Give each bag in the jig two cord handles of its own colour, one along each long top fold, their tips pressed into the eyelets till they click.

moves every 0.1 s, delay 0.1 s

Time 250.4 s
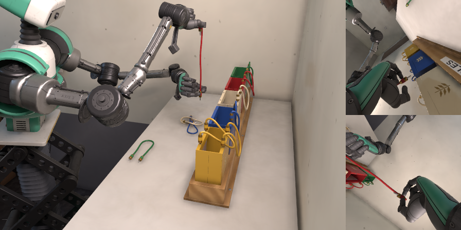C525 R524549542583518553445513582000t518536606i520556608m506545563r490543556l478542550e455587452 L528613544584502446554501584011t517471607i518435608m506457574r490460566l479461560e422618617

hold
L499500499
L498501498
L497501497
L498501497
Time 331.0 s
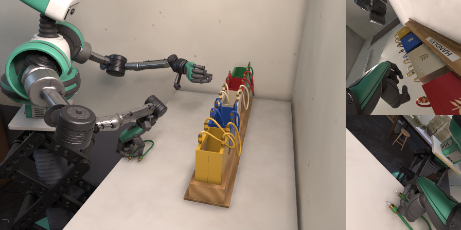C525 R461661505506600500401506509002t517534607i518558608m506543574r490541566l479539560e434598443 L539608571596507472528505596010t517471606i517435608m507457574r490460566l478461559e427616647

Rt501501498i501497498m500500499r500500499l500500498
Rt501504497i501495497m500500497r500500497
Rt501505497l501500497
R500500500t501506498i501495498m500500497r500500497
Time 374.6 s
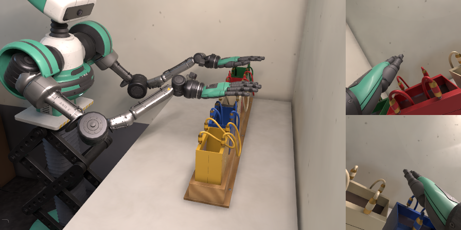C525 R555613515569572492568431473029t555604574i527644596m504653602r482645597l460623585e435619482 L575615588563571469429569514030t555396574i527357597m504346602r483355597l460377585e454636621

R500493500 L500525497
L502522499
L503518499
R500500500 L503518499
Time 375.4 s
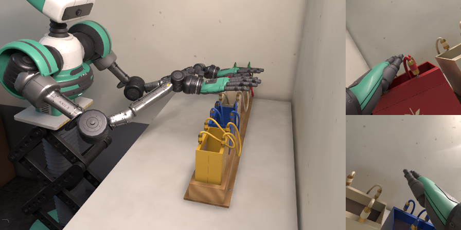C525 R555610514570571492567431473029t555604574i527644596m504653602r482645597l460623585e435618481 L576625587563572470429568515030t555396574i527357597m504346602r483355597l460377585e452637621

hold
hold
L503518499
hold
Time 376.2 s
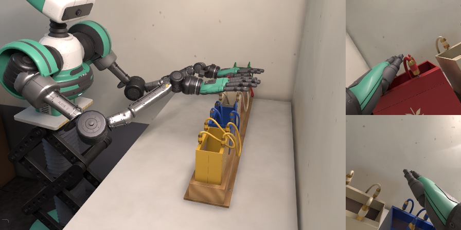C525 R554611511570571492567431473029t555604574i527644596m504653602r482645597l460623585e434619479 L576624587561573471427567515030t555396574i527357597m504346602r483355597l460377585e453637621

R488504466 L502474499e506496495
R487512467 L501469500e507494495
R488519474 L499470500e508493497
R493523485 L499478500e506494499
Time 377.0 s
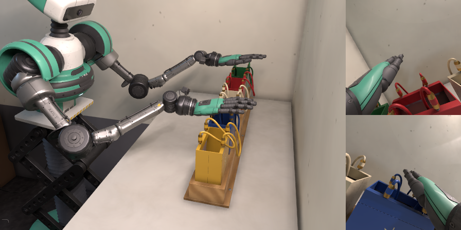C525 R549623496570571492567431474029t555604574i527644596m504653602r482645597l460623585e424625470 L577610587563571468429569514030t555396574i527357597m504346602r483355597l460377585e457633619

R503518499
R503519498
R504521498e497504501
R504521498e496505502 L503502499
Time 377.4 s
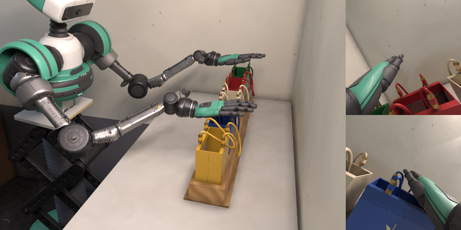C525 R549625496568573492569432474029t555604574i527644596m504653602r482645597l460623585e424624470 L576609587563571468429569514030t555396574i527357597m504346602r483355597l460377585e457633619

R505520498
R504517499
hold
hold
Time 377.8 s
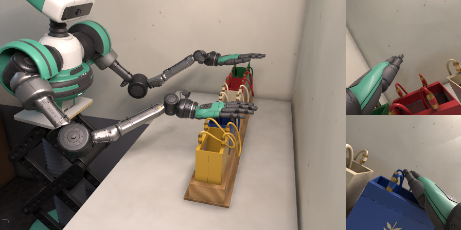C525 R549626496567574493570433474029t555604574i527644596m504653602r482645597l460623585e424624469 L576609587563571468429569514030t555396574i527357597m504346602r483355597l460377585e457633619

hold
R504507498 L499501490
R505496498 L495502480
R505484498 L491503470
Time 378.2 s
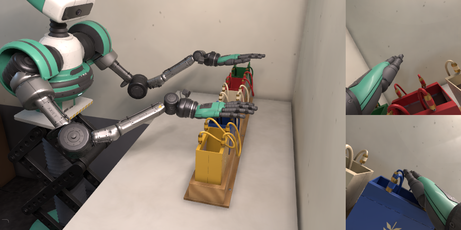C525 R549625496567574493570434474029t555604574i527644596m504653602r482645597l460623585e424623469 L575610583563571468429569514030t555396574i527357597m504346602r483355597l460377585e456634617

R503475499 L488503465e494506486
R501471500 L486510466500500501500e492507492
R499472501 L487519472e490507499
R499479501 L492524483e490506507
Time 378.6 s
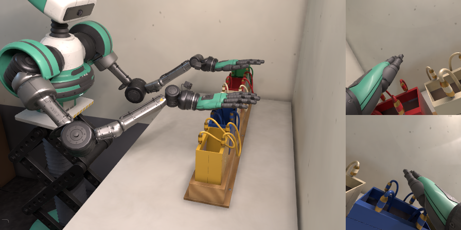C525 R550615496569572492568431473029t555604574i527644596m504653602r482645597l460623585e427621469 L570614569563571469429569514030t555396574i527357597m504346602r483355597l460377585e453637613

R500487500 L497524494e492505508
R500495500 L501524499e494504505
L503521500
L503517500
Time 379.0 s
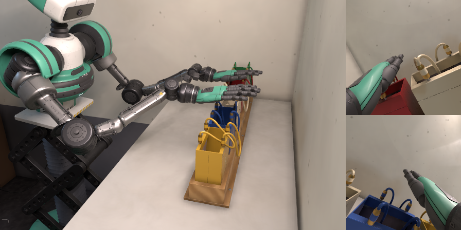C525 R550611496570571492567431473029t555604574i527644596m504653602r482645597l460623585e427619468 L570622568563571469429569514030t555396574i527357597m504346602r483355597l460377585e450639615

L503519500
L504520500
L504521500
L504518500
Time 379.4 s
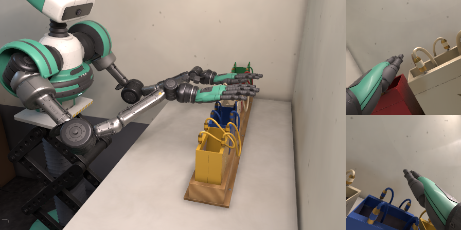C525 R549611496570571492567431473029t555604574i527644596m504653602r482645597l460623585e427619468 L570625568562572469428568515030t555396574i527357597m504346602r483355597l460377585e450639616

L504519499
hold
hold
L504518499498500498500
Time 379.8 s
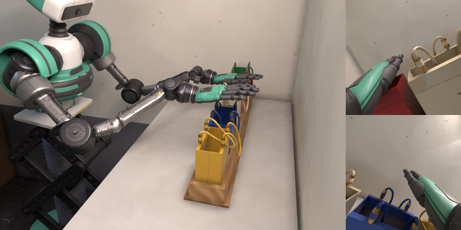C525 R549611496570571492567431473029t555604574i527644596m504653602r482645597l460623585e427619468 L570626568561573470427567515030t555396574i527357597m504346602r483355597l460377585e451639616

hold
R503501499
hold
Lm500501500
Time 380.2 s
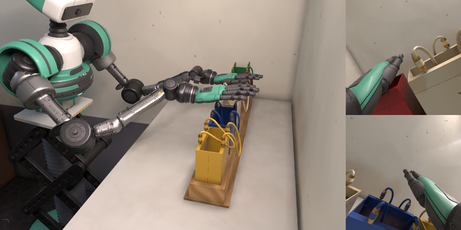C525 R549611495570571492567431473029t555604574i527644596m504653602r482645597l460623585e427619468 L570626568561573471427567516030t555396574i527357597m504346602r483355597l460377585e451639616

hold
hold
R500502490 L504507498
R495502480 L504496498
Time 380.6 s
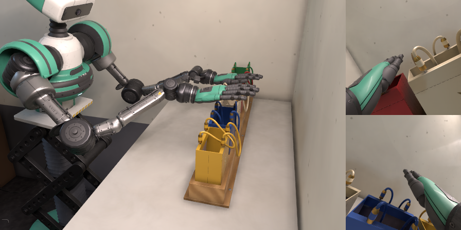C525 R549611494570571492567431474029t555604574i527644596m504653602r482645597l460623585e426620467 L570625568561574471427566516029t555396574i527357597m504347602r483355597l460377585e451638616

R490502468e482497476 L504484498
R486503461 L502474499
R484510460 L501469500
R486519467 L499470500
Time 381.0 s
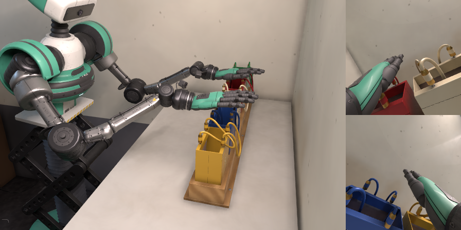C525 R544613479570571492567431474029t555604574i527644596m504653602r482645597l460623585e418619458 L572616568562572469428568514029t555396574i527357597m504347602r483355597l460377585e454637615

R492524480 L499479500
R497525493 L500488500
R501522498500500501500 L501495501
R503519498
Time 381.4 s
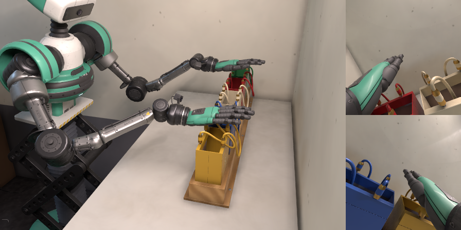C525 R542622474570571492568431474029t555604574i527644596m504653602r482645597l460623585e413622456 L571610568563572469429569514029t555396574i527357597m504347602r483355597l460377585e456635614

R502516497
R502518497
R503518497
R503516498
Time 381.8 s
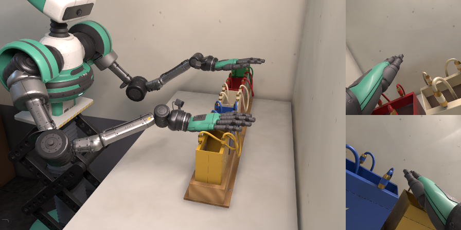C525 R542625473569572492568432474029t555604574i527644596m504653602r482645597l460623585e413623457 L571610568563571469429569514029t555396574i527357597m504347602r483355597l460377585e456635614

R503517498
R503517498
R503517497
R504517497501500497500
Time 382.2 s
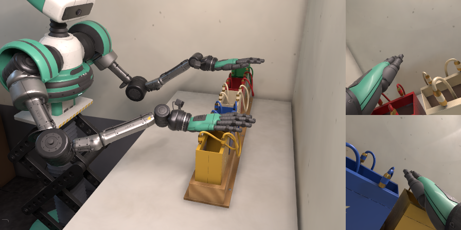C525 R542626473567574492570433474029t555604574i527644596m504653602r482645597l460623585e413622457 L571610568563571469429569514029t555396574i527357597m504347602r483355597l460377585e456635614

hold
R504516497
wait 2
L503501497
L502501496
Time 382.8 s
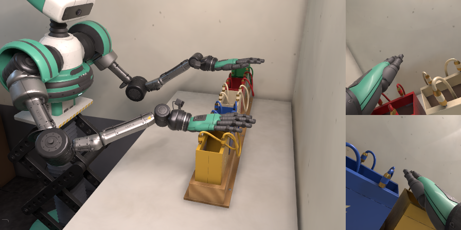C525 R542626473567574492570434474029t555604574i527644596m504653602r482645597l460623585e413622457 L571610568563571469429569514029t555396574i527357597m504347602r483355597l460377585e456635614

hold
hold
hold
R504506497 L499502489
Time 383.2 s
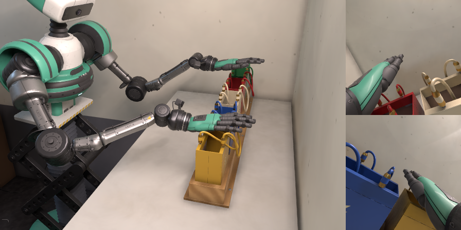C525 R542626473567574492570434474029t555604574i527644596m504653602r482645597l460623585e413622457 L570609568563571469429569514029t555396574i527357597m504347602r483355597l460377585e456635614

R504496497e499501500 L495502478e499501494
R504484497e501496498 L490502465e499501493
R503475498 L486502459e500499495
R501471499 L483510459e499500497
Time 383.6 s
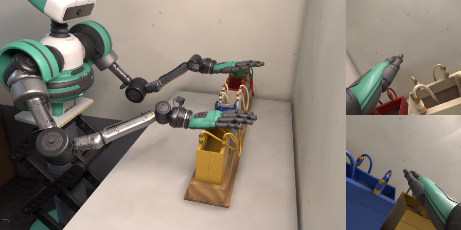C525 R543620472568573492569432474029t555604574i527644596m504653602r482645597l460623585e414620455 L567610555563571469429569514029t555396574i527357597m504347602r483355597l460377585e456635611

R500473501 L485518466e497502501
R500480501 L491525479e496503506
R500487500 L497526492e495504506
R500494500 L501524498
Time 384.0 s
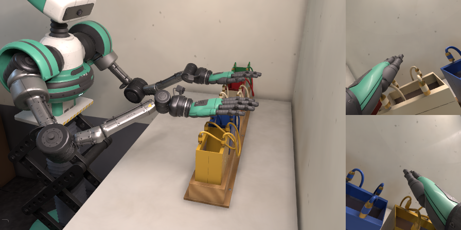C525 R543611473569572493568431473029t555604574i527644596m504653602r482645597l460623585e416617454 L563619545563571469429569514029t555396574i527357597m504347602r483355597l460377585e454636612

L502521500
L503517499
L503519500
L504520500
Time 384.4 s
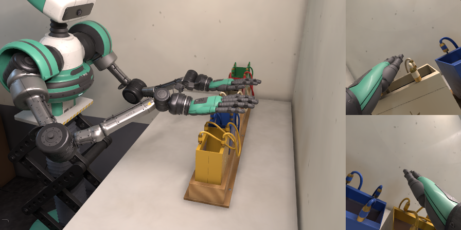C525 R542610473570571493568431474029t555604574i527644596m504653602r482645597l460623585e416616454 L563624545563572469429569515029t555396574i527357597m504347602r483355597l460377585e453637612

L504521500
L504518500
L504519500
hold
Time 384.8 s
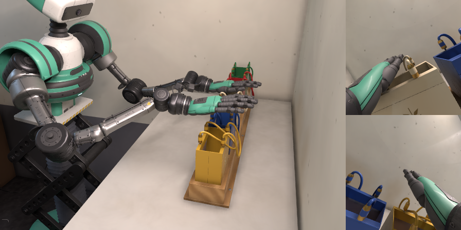C525 R542610473570571493567431474029t555604574i527644596m504653602r482645597l460623585e416617454 L563625545562573470428567516029t555396574i527357597m504347602r483355597l460377585e453637612

hold
hold
R499502491 L504507500
R495502481 L505496500
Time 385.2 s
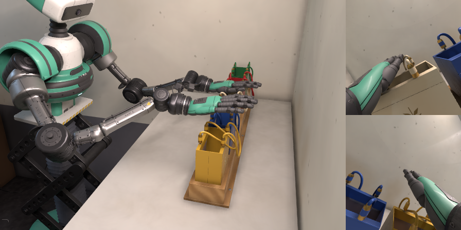C525 R541611470570571492567431474029t555604574i527644596m504653602r482645597l460623585e415617453 L563625545560574471427566516029t555396574i527357597m504347602r483355597l460377585e454637612

R490502471 L505483499
R487503466 L503473499
R486510468 L500469500
R487518475 L499471501
